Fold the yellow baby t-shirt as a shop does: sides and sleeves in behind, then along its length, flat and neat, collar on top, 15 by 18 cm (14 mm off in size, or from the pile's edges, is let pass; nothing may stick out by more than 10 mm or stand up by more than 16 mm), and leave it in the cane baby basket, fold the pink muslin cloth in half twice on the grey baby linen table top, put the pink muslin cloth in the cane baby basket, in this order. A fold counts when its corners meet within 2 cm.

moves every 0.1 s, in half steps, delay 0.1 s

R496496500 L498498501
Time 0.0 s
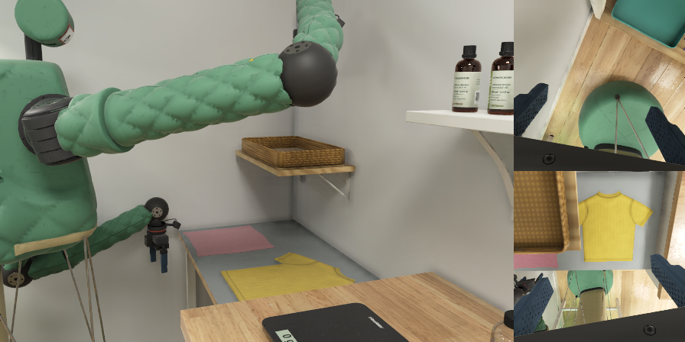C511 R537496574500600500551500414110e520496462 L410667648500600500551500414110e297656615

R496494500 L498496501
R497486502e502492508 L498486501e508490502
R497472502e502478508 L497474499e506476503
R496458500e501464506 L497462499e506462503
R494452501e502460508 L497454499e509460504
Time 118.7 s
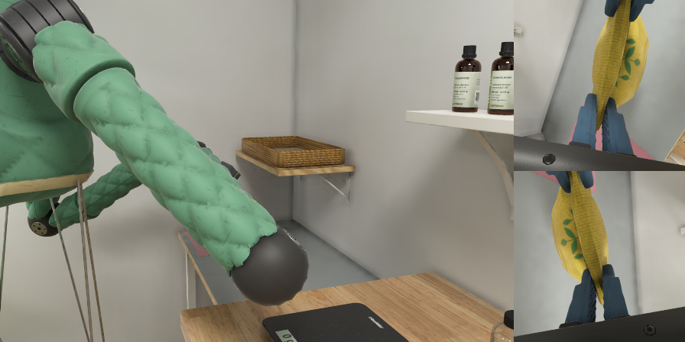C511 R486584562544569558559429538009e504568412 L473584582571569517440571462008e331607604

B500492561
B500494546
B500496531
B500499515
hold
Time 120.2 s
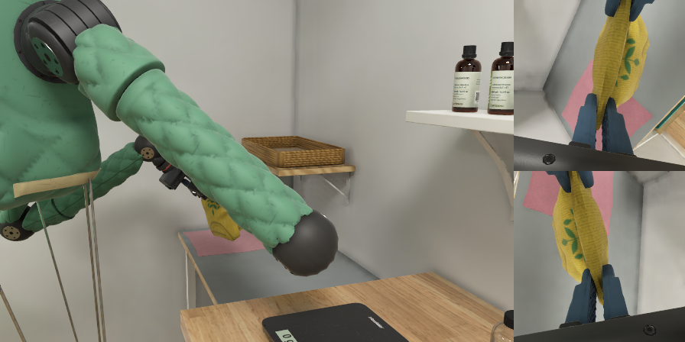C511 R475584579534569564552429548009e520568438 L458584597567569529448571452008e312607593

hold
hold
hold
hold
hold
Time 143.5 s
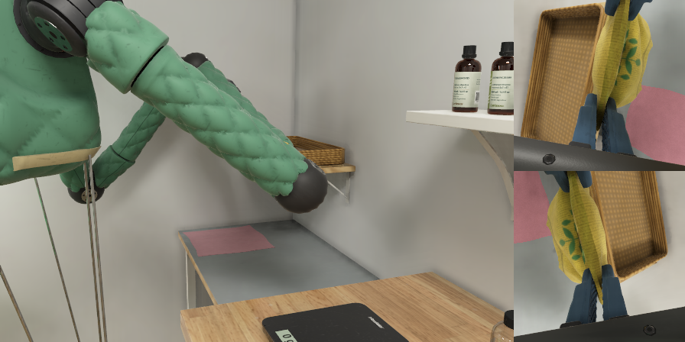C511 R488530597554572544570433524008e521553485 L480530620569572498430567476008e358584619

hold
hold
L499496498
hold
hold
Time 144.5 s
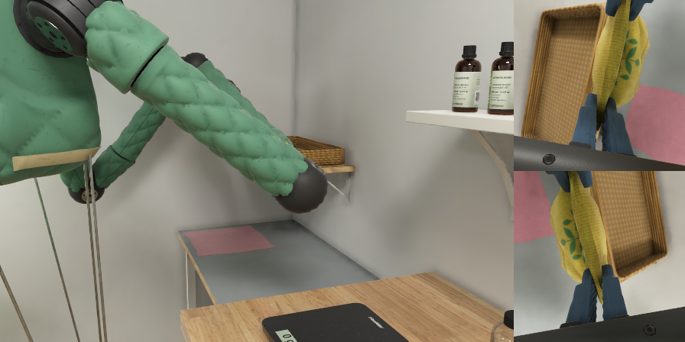C511 R488530597554572544570433524008e521553485 L480530620569572498430567476008e358583619

R513506502 L513504502499500503500
R515506503499500503500 L514506504e517498497
R515506503 L516508505499500503500e517498497
R516506505499500503500 L516508505e518496499
R516506505499500503500 L517506506499500503500
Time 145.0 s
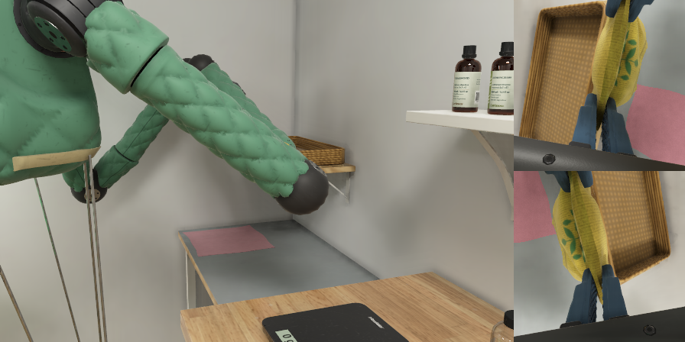C511 R492532598553573543572434524008e522553483 L484532621568573497428565476008e360583618

R517506506499500503500 L517508506499500503500
R520506507499500503500 L520508507498500505500
R522508506498500505500 L522508506
R524508505498500505500 L523506508498500505500
R525508507498500505500 L523508508498500505500
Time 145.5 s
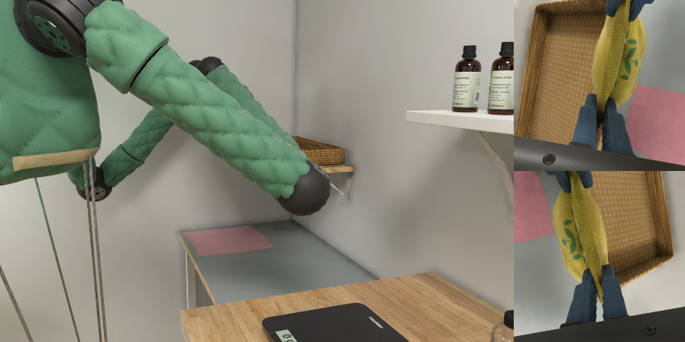C511 R497535600550575542574437525008e522553480 L489535623565576496426563475008e364582619

R526508509498500505500 L525508507498500505500
R526510509498500505500 L526508506498500505500
R526508509498500505500 L527508508498500505500e532488500
R526508509497500506500 L526508510497500506500e532488500
R528508509498500508500 L526508510497500506500e534486504
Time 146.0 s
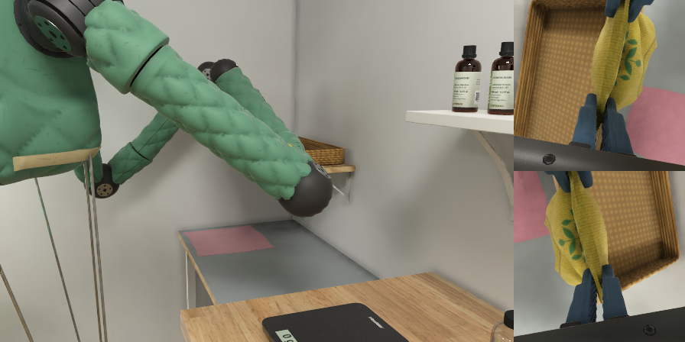C511 R504538602546579541577441526008e523553478 L497538625561579495423558474008e370579620

R528508509498500508500 L529506511498500508500e537482509
R528506509498500508500 L528506509498500508500e539482508
R528506509498500508500 L528506509498500508500
R528506509496500509500 L528506509498500508500
R528506509496500509500 L528506509496500509500
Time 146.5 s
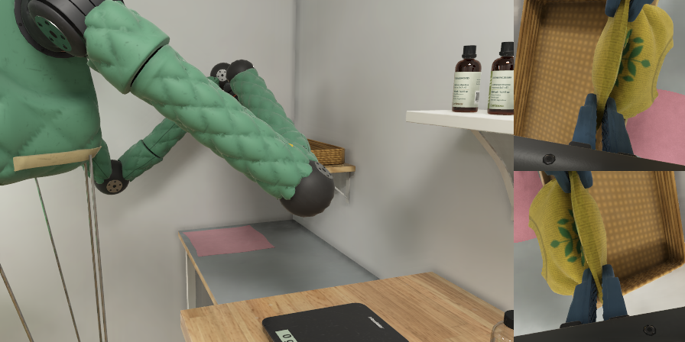C511 R513540605540583539581448527008e523553477 L505540628555583493419552473008e378576621

R528506509498500508500 L526506510496500509500
R526508509498500508500 L526506510499500510500
R526506509496500509500 L526506509499500510500
R526504509496500509500 L524506510498500508500
R524506510498500508500 L524508510496500509500
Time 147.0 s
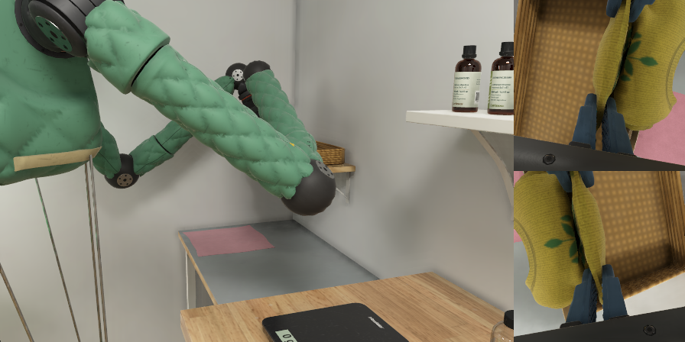C511 R520543607533587536585456528008e524552477 L513543630548587491415544472008e386571623

R522506511498500508500 L522506511498500508500
R521504509498500508500 L521504509498500508500
R521504509498500508500 L520504507497500506500e535482496
R518504508498500508500 L520502507497500506500
R517504506498500508500 L517504506498500508500
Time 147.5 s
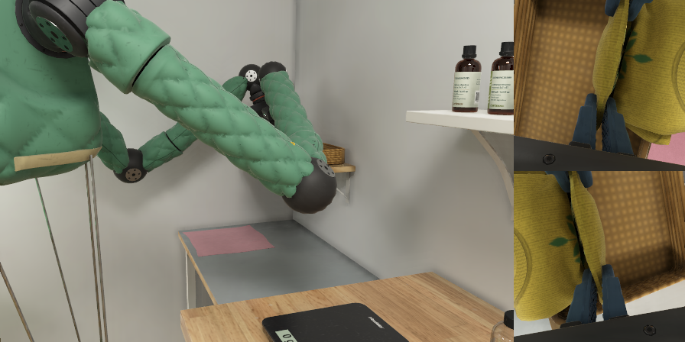C511 R527545609526590534588463529008e524551478 L519545633541590488412537471008e393567624

R515502506498500505500 L516504507499500507500
R515502506498500505500 L515502506498500505500
R513502507498500505500 L513502507498500505500
R510502506498500505500 L509502504497500504500
R505500502 L504500503
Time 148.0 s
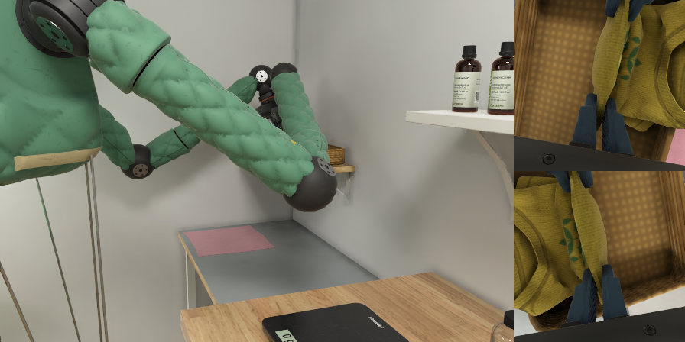C511 R532547611520592533590469530008e525550479 L525547634536592487410530470008e399563624

hold
hold
hold
R496496500
hold
